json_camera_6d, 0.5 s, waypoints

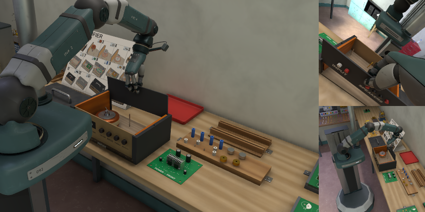R -85 -66 1259, 8 89 45, -60 40 -69, 0, tips 17 40 125, 22 53 126, 5 54 125. Base. Camera 722, 5 -88 -48
{"arm": {"position": [-0.085, -0.066, 1.259], "rotation": [0.793, 0.221, -0.568, -0.604, 0.402, -0.688], "gripper": 0.000, "thumb": [0.017, 0.040, 0.125], "index": [0.022, 0.053, 0.126], "middle": [0.005, 0.054, 0.125]}, "base": [0.000, 0.000, 0.000]}

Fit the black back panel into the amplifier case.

{"arm": {"position": [-0.084, -0.046, 1.271], "rotation": [0.794, 0.207, -0.572, -0.606, 0.342, -0.718], "gripper": 0.000, "thumb": [0.018, 0.059, 0.117], "index": [0.020, 0.039, 0.120], "middle": [0.005, 0.049, 0.123]}, "base": [0.000, 0.000, 0.000]}
